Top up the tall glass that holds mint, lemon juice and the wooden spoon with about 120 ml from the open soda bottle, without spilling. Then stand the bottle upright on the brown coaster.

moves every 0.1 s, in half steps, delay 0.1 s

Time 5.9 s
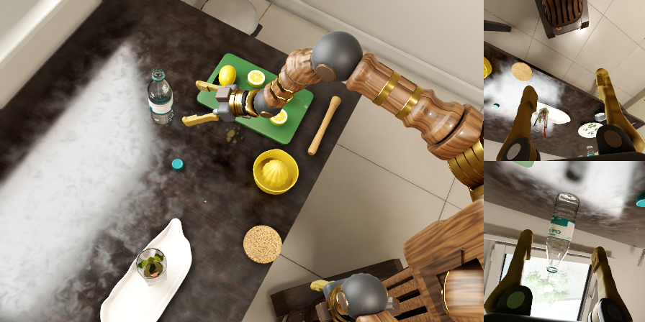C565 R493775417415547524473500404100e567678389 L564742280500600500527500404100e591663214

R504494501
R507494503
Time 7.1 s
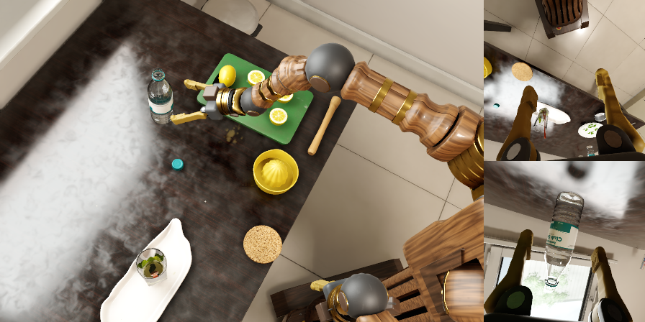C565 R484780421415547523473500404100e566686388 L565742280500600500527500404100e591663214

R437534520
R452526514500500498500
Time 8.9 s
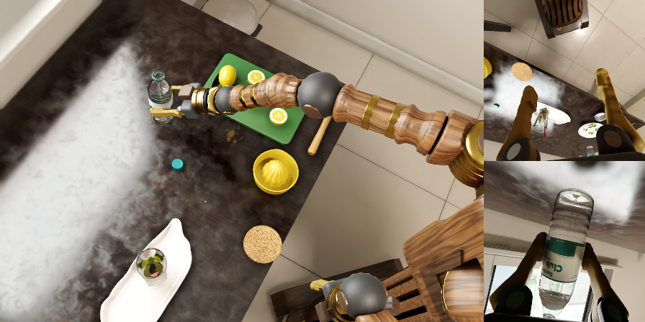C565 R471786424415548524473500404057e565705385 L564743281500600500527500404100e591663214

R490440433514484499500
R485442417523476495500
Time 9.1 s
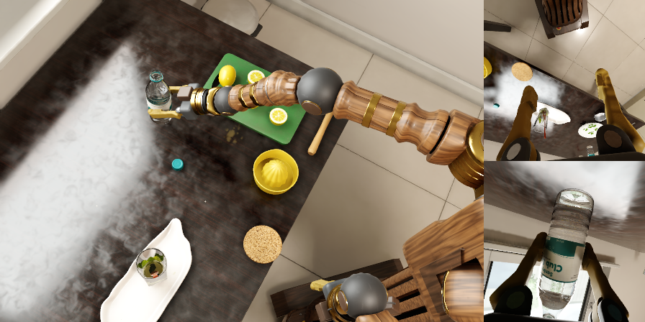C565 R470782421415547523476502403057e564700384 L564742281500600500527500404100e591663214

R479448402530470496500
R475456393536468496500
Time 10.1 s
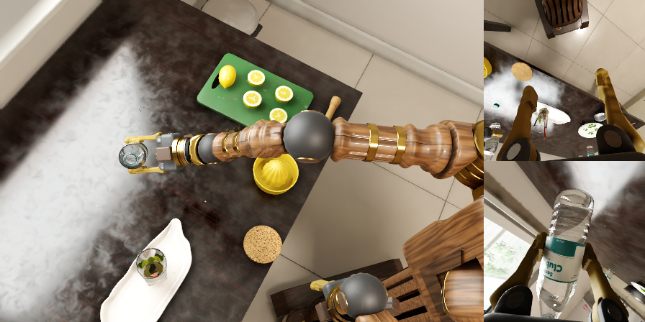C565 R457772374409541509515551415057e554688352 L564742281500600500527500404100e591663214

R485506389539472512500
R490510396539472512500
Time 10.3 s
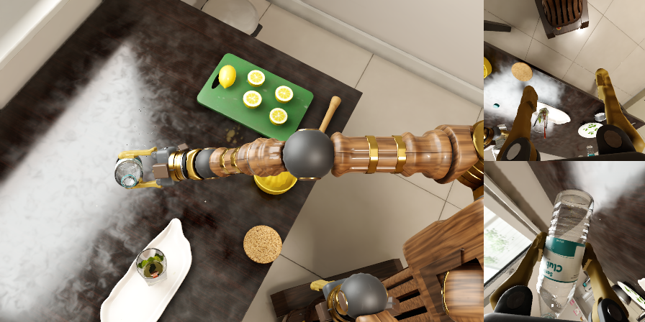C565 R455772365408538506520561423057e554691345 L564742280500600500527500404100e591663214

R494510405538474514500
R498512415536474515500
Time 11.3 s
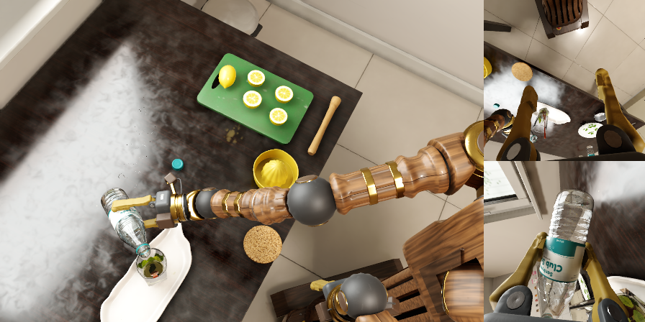C565 R454780340403521490524589462057e558709329 L564742280500600500527500404100e591663214

hold
hold
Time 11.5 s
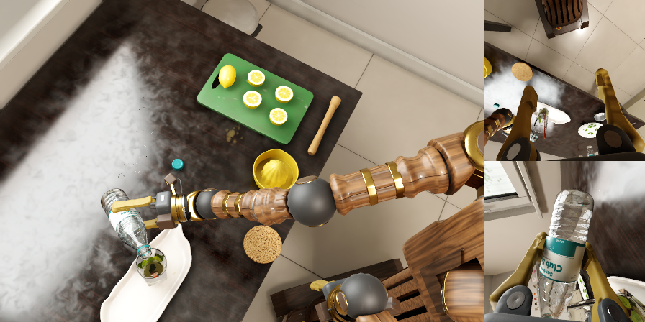C565 R454780340403521490523590463057e558710329 L564742280500600500527500404100e591663214

hold
hold
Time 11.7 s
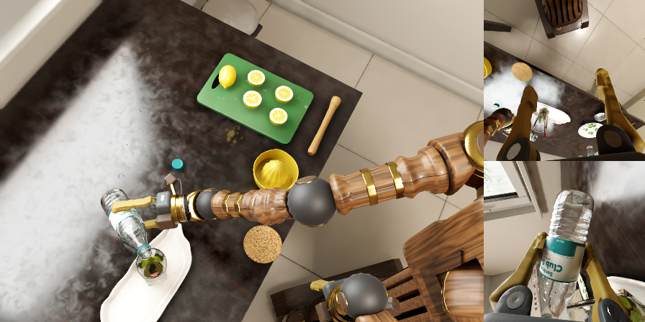C565 R454780340403521490523590463057e558710329 L564742280500600500527500404100e591663214

hold
hold
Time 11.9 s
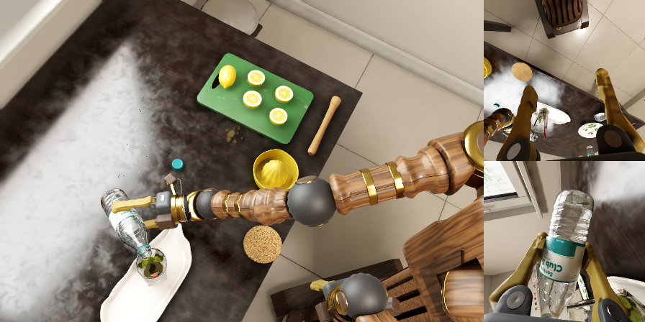C565 R454780340403521490523590463057e558710330 L564742280500600500527500404100e591663214

hold
hold
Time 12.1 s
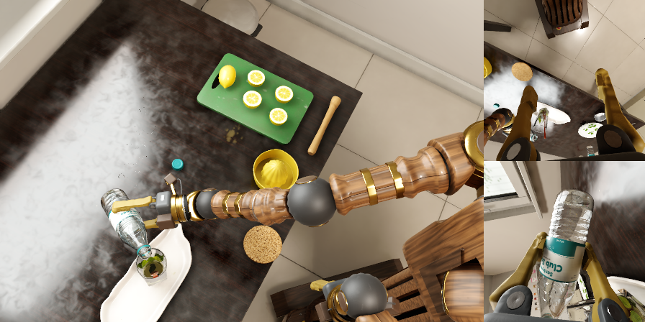C565 R454780340403521490523590463057e558710330 L564742280500600500527500404100e591663214

R506484507509498504500
R502474512517498511500
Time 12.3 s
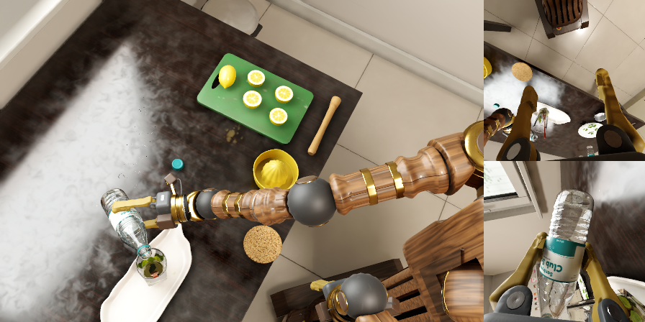C565 R454780340403521490523590463057e558710330 L564742280500600500527500404100e591663214

R499464516524498515500
R499460516527500519500
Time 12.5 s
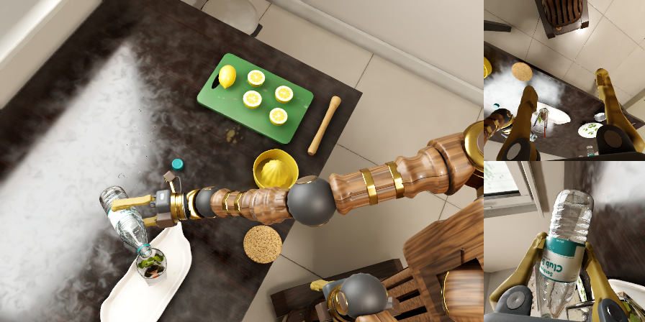C565 R453778341402518490521592468057e558710330 L564742280500600500527500404100e591663214

R501460512527500519500
R504464507524500515500
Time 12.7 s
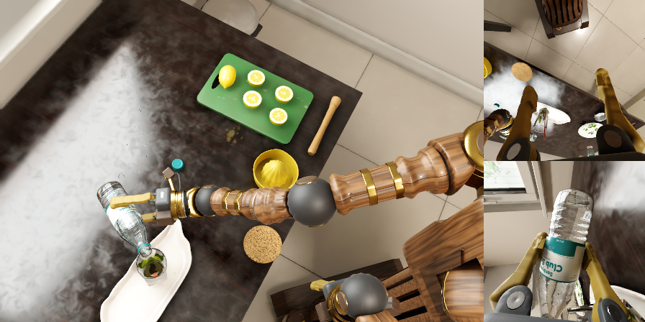C565 R453775342401514491516596475057e558710330 L564742280500600500527500404100e591663214

R505472505517500513500
R507480503512500508500
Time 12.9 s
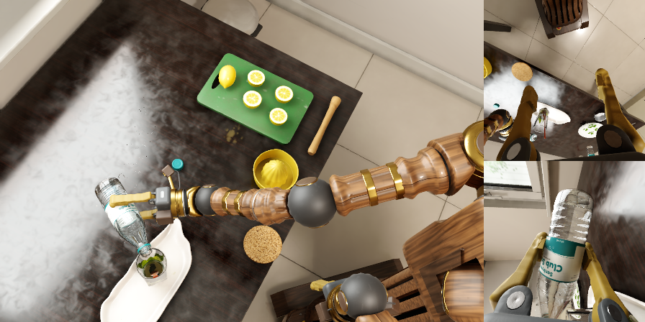C565 R452773343401510492512598482057e558711329 L564742280500600500527500404100e591663214

R507486503
R508488500503500503500
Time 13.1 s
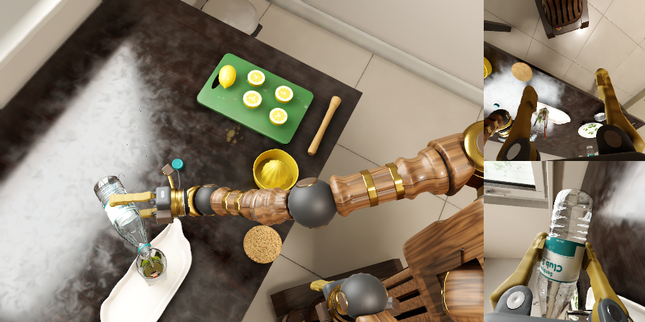C565 R452772343401509492510598485057e559711329 L564742280500600500527500404100e591663214

R509488502502502502500
R508488500502502502500
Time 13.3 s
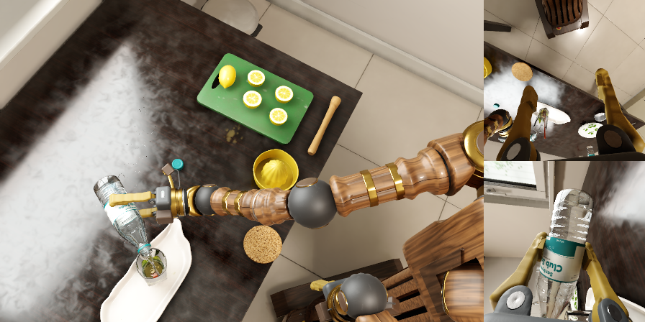C565 R452772343401508492509599486057e559711329 L564742280500600500527500404100e591663214

R506490501502500502500
R506490501502500502500
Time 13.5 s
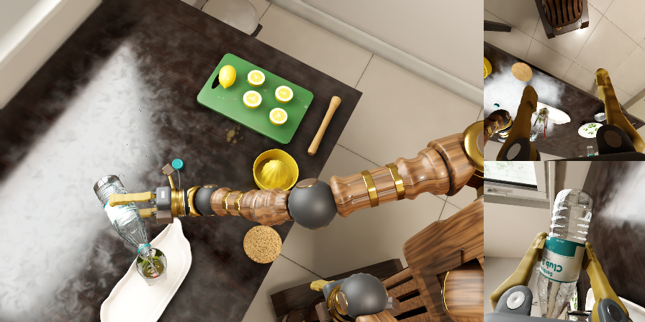C565 R452771343401508492509599486057e559710328 L564742280500600500527500404100e591663214

R507490503502500502500
R509490502502500502500
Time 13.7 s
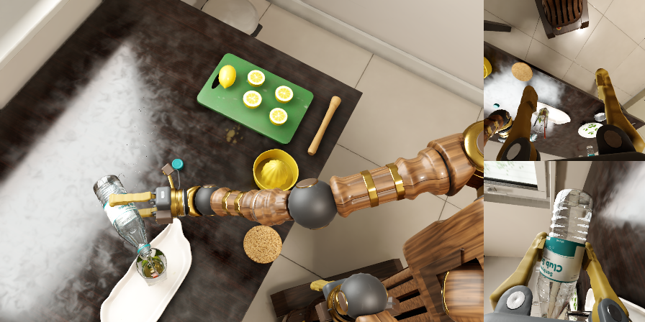C565 R452771343401508492508599487057e559710328 L564742280500600500527500404100e591663214

R508490500503500503500
hold
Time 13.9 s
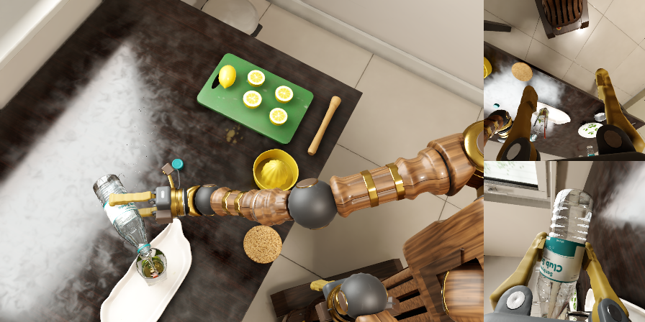C565 R452771343401507492508599488057e558710328 L564742280500600500527500404100e591663214

R509490502
R509490502502500502500
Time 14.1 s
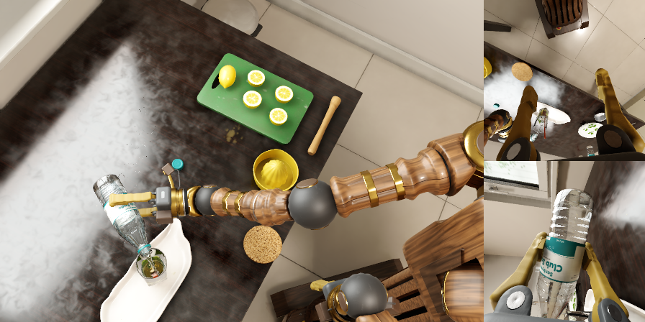C565 R452771343401506492507599489057e559711328 L564742280500600500527500404100e591663214

hold
R506490501502500502500
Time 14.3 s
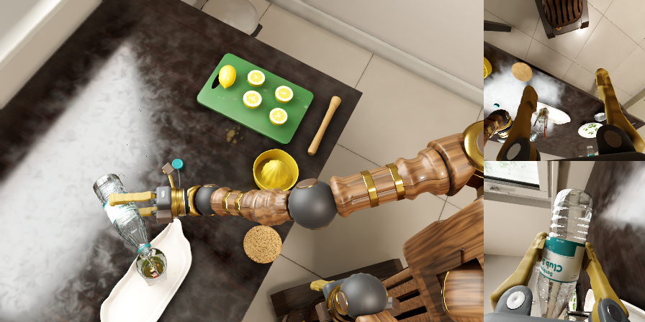C565 R452770343401506492507599489057e559710328 L564742280500600500527500404100e591663214

hold
R506490501
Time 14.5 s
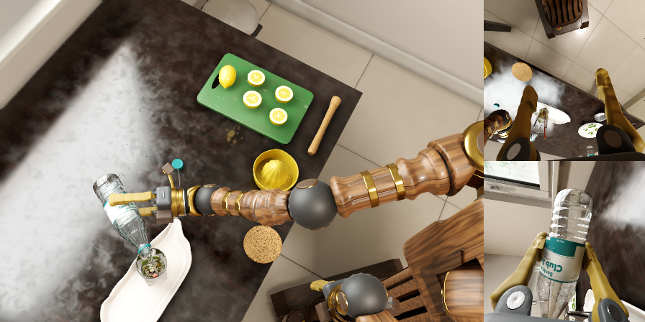C565 R452770343401506492507599490057e559710328 L564742280500600500527500404100e591663214

R509490502502502502500
hold
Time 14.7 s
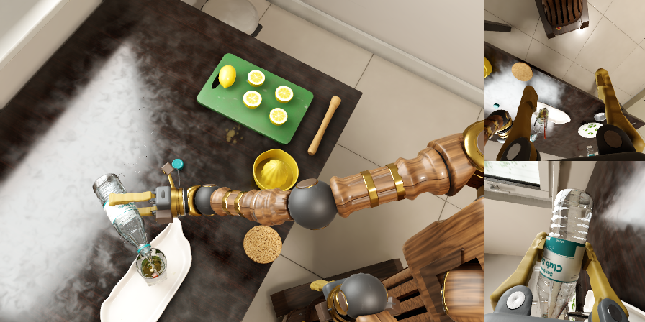C565 R452770343400506492507599490057e559710328 L564742280500600500527500404100e591663214

R508490500502500502500
hold
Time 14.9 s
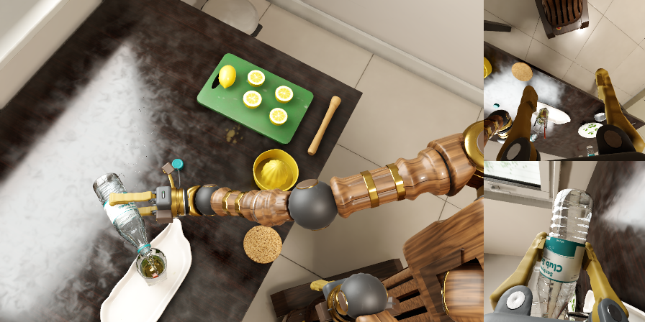C565 R452770343400506493506599491057e559710328 L564742280500600500527500404100e591663214

R508490500502500502500
hold
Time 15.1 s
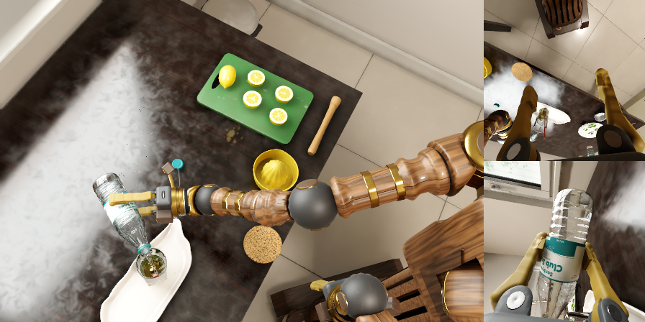C565 R452769343400505492506599491057e559710328 L564742280500600500527500404100e591663214

hold
R506492501500500502500
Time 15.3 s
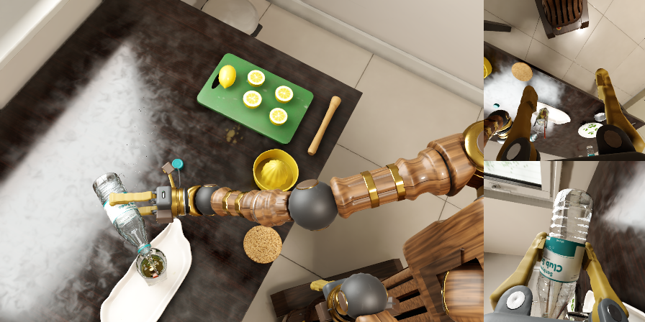C565 R452769343400505493506600492057e559710328 L564742280500600500527500404100e591663214

R506492501501500504500
hold
